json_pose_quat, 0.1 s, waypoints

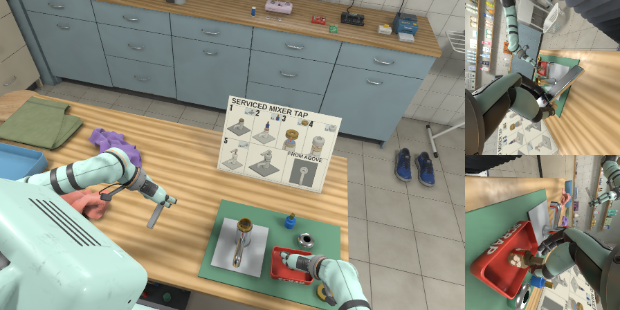R 423 -341 76, 58 0 -81, 0 100 0, 31, tips 13 17 104, 18 61 105, 4 61 106. L 432 69 211, 41 -10 -91, 24 97 0, 19, tips 13 -22 104, 17 -53 106, 2 -54 105. Base. Camera -51 -203 1001, 67 11 -74, 23 -97 6
{"right": {"position": [0.423, -0.341, 0.076], "rotation": [0.307, -0.001, 0.952, -0.001], "gripper": 0.031, "thumb": [0.013, 0.017, 0.104], "index": [0.018, 0.061, 0.105], "middle": [0.004, 0.061, 0.106]}, "left": {"position": [0.432, 0.069, 0.211], "rotation": [0.213, 0.119, 0.969, -0.026], "gripper": 0.019, "thumb": [0.013, -0.022, 0.104], "index": [0.017, -0.053, 0.106], "middle": [0.002, -0.054, 0.105]}, "base": [0.000, 0.000, 0.000]}

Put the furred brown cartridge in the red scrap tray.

{"right": {"position": [0.426, -0.341, 0.103], "rotation": [0.304, -0.001, 0.953, 0.000], "gripper": 0.034, "thumb": [0.013, 0.015, 0.104], "index": [0.018, 0.064, 0.105], "middle": [0.004, 0.064, 0.105]}, "left": {"position": [0.432, 0.070, 0.212], "rotation": [0.213, 0.119, 0.969, -0.027], "gripper": 0.004, "thumb": [0.018, -0.061, 0.083], "index": [0.017, -0.024, 0.090], "middle": [0.004, -0.041, 0.100]}, "base": [0.000, 0.001, -0.001]}
